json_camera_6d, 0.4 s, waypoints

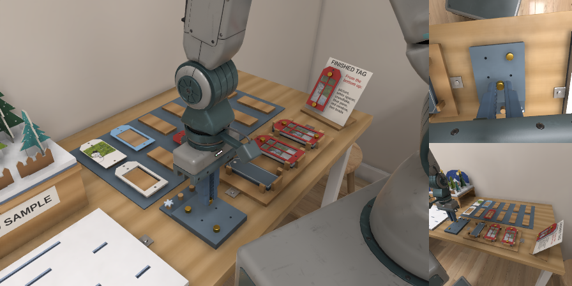R -12 92 623, 0 81 59, -65 44 -61, 10. Base. Camera 496, 1 -82 -58
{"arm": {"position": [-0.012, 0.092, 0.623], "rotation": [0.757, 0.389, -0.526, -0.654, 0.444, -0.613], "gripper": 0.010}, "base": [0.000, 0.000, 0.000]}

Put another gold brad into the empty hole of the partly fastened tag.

{"arm": {"position": [0.063, 0.046, 0.669], "rotation": [0.756, 0.382, -0.531, -0.654, 0.441, -0.614], "gripper": 0.000}, "base": [0.000, 0.000, -0.001]}
